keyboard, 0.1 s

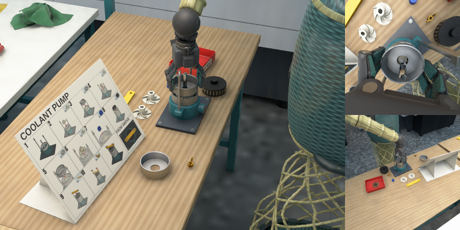R 47 1004 1480, 0 100 1, 98 0 20, 90. Camera 1131, 0 61 79, 100 0 0

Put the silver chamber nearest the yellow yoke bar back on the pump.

> f4 x10
